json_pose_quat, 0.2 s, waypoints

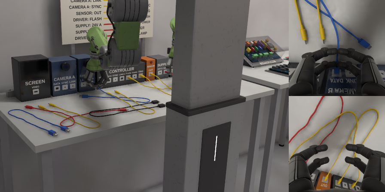R 437 -351 75, 1 1 -100, -42 91 0, 40, tips 18 -28 131, 18 28 130, -18 28 131, -18 -28 131. L 576 38 32, 6 0 -100, 2 100 0, 0, tips 19 9 131, 18 -6 131, -18 -8 130, -18 8 130. Base. Camera -962 904 551, 76 -57 -30, -60 -80 2
{"right": {"position": [0.437, -0.351, 0.075], "rotation": [0.004, -0.213, 0.977, 0.002], "gripper": 0.040, "thumb": [0.018, -0.028, 0.131], "index": [0.018, 0.028, 0.130], "middle": [-0.018, 0.028, 0.131], "ring": [-0.018, -0.028, 0.131]}, "left": {"position": [0.576, 0.038, 0.032], "rotation": [0.028, 0.009, 1.000, -0.002], "gripper": 0.000, "thumb": [0.019, 0.009, 0.131], "index": [0.018, -0.006, 0.131], "middle": [-0.018, -0.008, 0.130], "ring": [-0.018, 0.008, 0.130]}, "base": [0.000, 0.000, 0.000]}

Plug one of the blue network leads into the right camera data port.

{"right": {"position": [0.439, -0.350, 0.075], "rotation": [0.002, -0.211, 0.977, 0.003], "gripper": 0.041}, "left": {"position": [0.584, 0.039, 0.034], "rotation": [0.027, 0.010, 1.000, -0.002], "thumb": [0.019, -0.002, 0.123], "index": [0.018, 0.012, 0.119], "middle": [-0.018, 0.007, 0.121], "ring": [-0.018, -0.006, 0.120]}, "base": [0.000, 0.001, 0.000]}
